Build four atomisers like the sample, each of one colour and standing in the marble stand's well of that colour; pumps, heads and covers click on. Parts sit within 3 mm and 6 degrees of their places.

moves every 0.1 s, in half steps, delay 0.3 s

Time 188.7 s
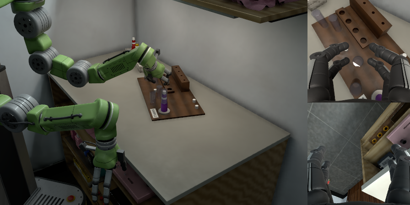C531 R463679428500600500528500596126t518426647i518574647m482574647r482426647e392631455 L505662577528573562591500459039t518528646i518472646m482472646r482528646e418645556

L499516502
L498522503
L497522500
L497522500
L497516500500502500500
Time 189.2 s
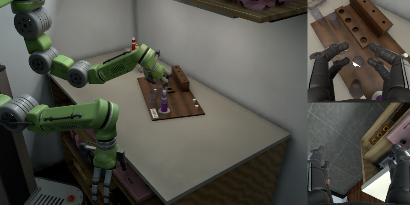C531 R463679428500600500528500596126t518426647i518574647m482574647r482426647e392631455 L505664577528573562591500459039t518528646i518472646m482472646r482528646e417646556

L497508500
hold
hold
hold
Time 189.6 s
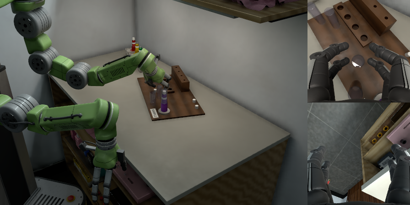C531 R463679428500600500528500596126t518426647i518574647m482574647r482426647e392631455 L505669577528573562591500458039t518528646i518472646m482472646r482528646e416648556

Lt500495500i500505500m500505500r500496500
Lm500509500
Lt500495500i500505500m500504500r500496500
Lt500495500i500505500m500504500r500496500
Lt500496500i500505500m500503500r500496500
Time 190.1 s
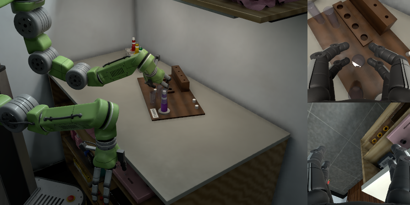C531 R463679428500600500528500596126t518426647i518574647m482574647r482426647e392631455 L505669577529573562591500458033t518524646i518475646m482476646r482525646e416648556

Lt500497500r500496500
Lt500499500i500501500m500502500r500499500
Lt500496499i500506498m500507498r500493498
L499488502t500492497i500511496m500513496r500487496
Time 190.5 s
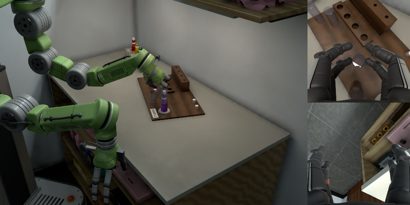C531 R463679428500600500528500596126t518426647i518574647m482574647r482426647e392631455 L505669577529573562591500458022t518519646i518481646m482479647r482522647e416648556

L499466502t500490496i500514494m500516494r500483494
L491448519t500503501i500496502m500502500r500497500
L482440549
L472446579r500496500
L469454596m500503500r500495500
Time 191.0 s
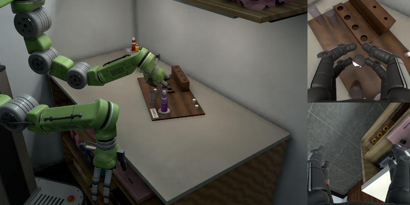C531 R463679428500600500528500596126t518426647i518574647m482574647r482426647e392631455 L505665577529573562591500458002t518511643i518492642m482480646r482521646e417646557

L466466604m500504499e486508537
L465470603m500505499r500494499e486508537
L465472603m500506499e487506538
L466472601m500506498r500494498
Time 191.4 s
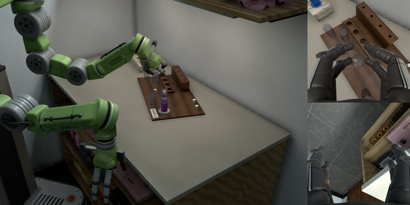C531 R463679428500600500528500596126t518426647i518574647m482574647r482426647e392631455 L501656591529573562591500458019t518518646i518482647m482479647r482521647e414645562

L465476603m500507498
L465476603r500493498
L466476604m500508498
L465476603
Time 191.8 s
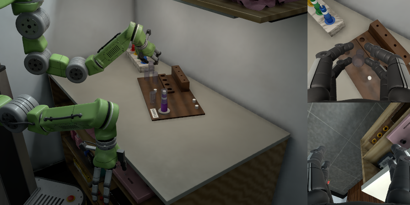C531 R463679428500600500528500596126t518426647i518574647m482574647r482426647e392631455 L494650612529573562591500458020t518518646i518482647m482479648r482521648e411646570

L465478603m500509497r500492497
L465478603
L465478603m500509497r500491497
L464480605m500510497
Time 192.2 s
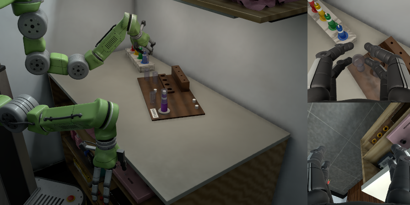C531 R463679428500600500528500596126t518426647i518574647m482574647r482426647e392631455 L487646634529573562591500458020t518518646i518482647m482479647r482521647e410646578

L464480605
L464480605r500490497
L465482603m500511496
L465484603
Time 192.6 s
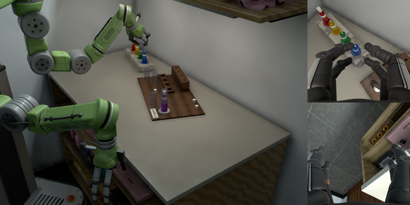C531 R463679428500600500528500596126t518426647i518574647m482574647r482426647e392631455 L481642655528573562591500458020t518518646i518482647m482479647r482520647e410644587

L465484603r500489497
L463486602m500512496
L462488603r500489496
L464492605r500488496
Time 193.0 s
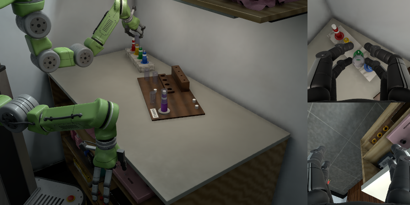C531 R463679429500600500528500596126t518426647i518574647m482574647r482426647e392631455 L473639679528574562591500458020t518518646i518482647m482480647r482521647e410639602

L469498591
L475506568m500513496r500488496
L485508538r500487496
L494504515
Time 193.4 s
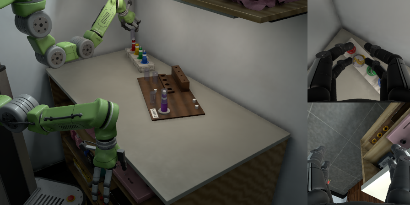C531 R463679429500600500528500596126t518426647i518574647m482574647r482426647e392631455 L466637701528574562591500458020t518518646i518482647m482480647r482520647e408633614

Lm500514496
Lr500486496
Lm500514495
Lr500486495
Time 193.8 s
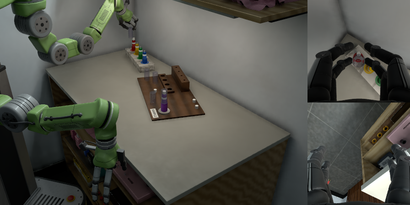C531 R463679429500600500528500596126t518426647i518574647m482574647r482426647e392631455 L464638709528573562591500458020t518518646i518482647m482480647r482520647e408633616

L497498498m500515495
Lr500485495
hold
L498498496m500516494
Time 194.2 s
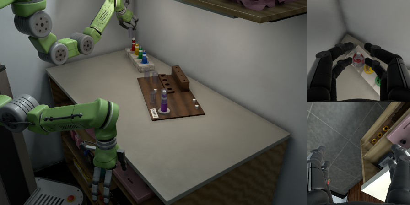C531 R463679429500600500528500596126t518426647i518574647m482574647r482426647e392631455 L464638709528573562591500458020t518518646i518482647m482480647r482520647e408633616

Lr500485495
hold
Lr500484494
L497496500m500517494
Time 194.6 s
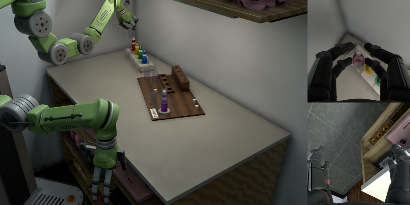C531 R463679429500600500528500596126t518426647i518574647m482574647r482426647e392631455 L464639708528573562591500458020t518518646i518482647m482480647r482520647e408633616

L502498511
L508498523
L512500528m500517493r500483494
L512498528m500518493
L506502522
L503502512
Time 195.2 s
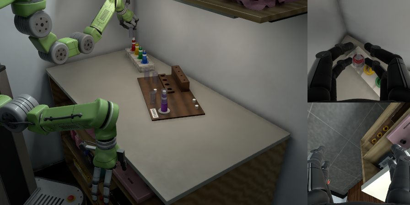C531 R463679428500600500528500596126t518426647i518574647m482574647r482426647e392631455 L465639711528573562591500458020t518518646i518482647m482480647r482520647e408632618

L499508504r500482494
L497518500
L497534498m500519493
L498546499
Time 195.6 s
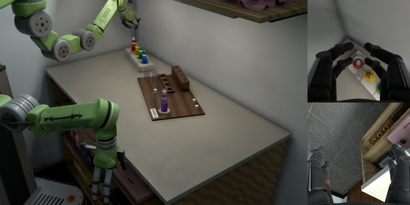C531 R463679429500600500528500596126t518426647i518574647m482574647r482426647e392631455 L467640716528573562591500458020t518518646i518482647m482480647r482520647e410629621

L498554499r500481493
L498552499
L497538498m500520492
L497522498
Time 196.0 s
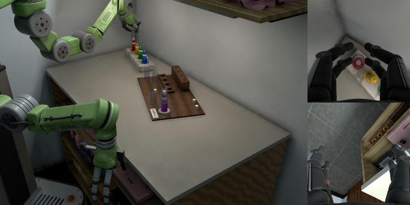C531 R463679429500600500528500596126t518426647i518574647m482574647r482426647e392631455 L467647716528573562591500458020t518518646i518482647m482480647r482520647e409634619

hold
Lr500480493
hold
Lr500480492
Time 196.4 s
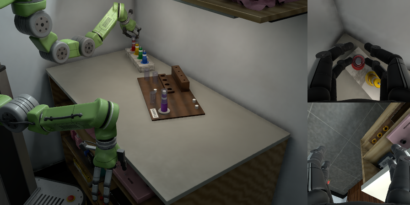C531 R463679429500600500528500596126t518426647i518574647m482574647r482426647e392631455 L467655716528573562591500458020t518518646i518482647m482480647r482520647e408637618

Lt500504501i500496500m500518493r500483493
Lt500509500i500491500m500511494r500489494
Lt500509500i500491500m500509494r500491495
Lm500508494r500493495
Lm500506496r500494496
Lm500505497r500495497
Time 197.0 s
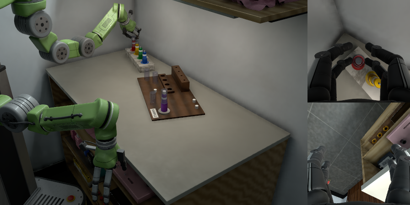C531 R463679429500600500528500596126t518426647i518574647m482574647r482426647e392631455 L467655716528573562591500458027t518522647i518479647m482480646r482520646e408637618

Lm500504499r500497499
Lm500503500r500498500
Lm500501500r500499500
Lm500500501r500500501
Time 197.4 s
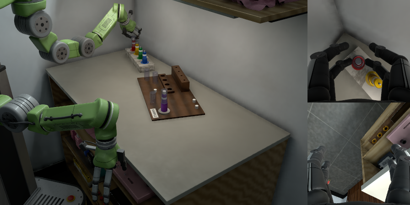C531 R463679429500600500528500596126t518426647i518574647m482574647r482426647e392631455 L467655716528573562591500458039t518528646i518472647m482479644r482521644e408637618

Lm500499501r500501501
Lm500498501r500502501
Lm500497501r500503501
Lm500495501r500505501
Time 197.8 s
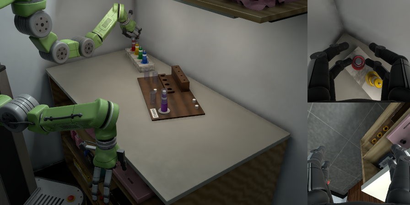C531 R463679429500600500528500596126t518426647i518574647m482574647r482426647e392631455 L467655716528573562591500458039t518528646i518472647m482478644r482522644e408637618

hold
Lm500497501r500503501
hold
hold
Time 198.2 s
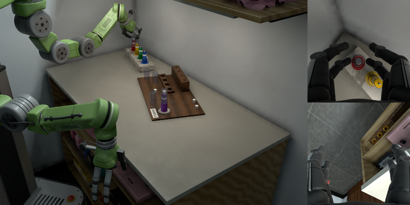C531 R463679429500600500528500596126t518426647i518574647m482574647r482426647e392631455 L467655716528573562591500458039t518528646i518472647m482474646r482526646e408637618

L497476498
L498458496
L498462496
L497484498
hold
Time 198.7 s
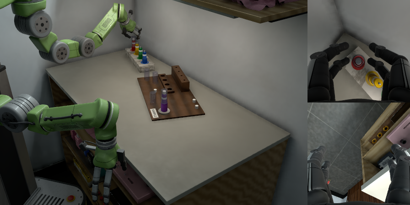C531 R463679429500600500528500596126t518426647i518574647m482574647r482426647e392631455 L467652716529573562591500458039t518528646i518472647m482472647r482528647e408635618

hold
Lm500508500r500492500
Lm500513501r500487501
Lm500513501r500487501
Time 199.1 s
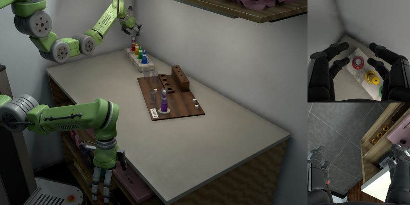C531 R463679429500600500528500596126t518426647i518574647m482574647r482426647e392631455 L467649715529573562591500458039t518528646i518472647m482472647r482528647e409635619

Lm500512500r500488500
Lm500508499r500492499
hold
hold
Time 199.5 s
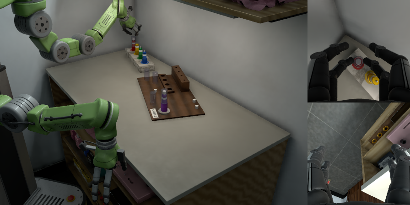C531 R463679429500600500528500596126t518426647i518574647m482574647r482426647e392631455 L467649715528573562591500458039t518528646i518472647m482484648r482516648e409635619

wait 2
L497506498
L497516498
L497526498
L497530498
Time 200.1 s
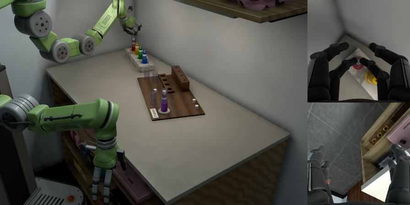C531 R463679429500600500528500596126t518426647i518574647m482574647r482426647e392631455 L467649715528573562591500458039t518528646i518472647m482490647r482510647e409635619

L498540499m500501500r500499500
L500548500
L500548500m500502500r500498501
L500542500
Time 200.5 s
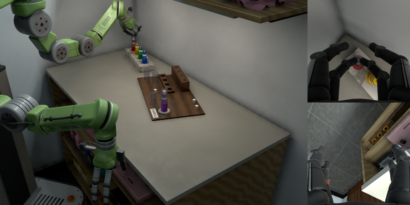C531 R463679428500600500528500596126t518426647i518574647m482574647r482426647e392631455 L467651715529572563591500458039t518528646i518472647m482490647r482510646e408636618

L500516500m500503500
L500490503
L500484503m500501500r500501500
hold
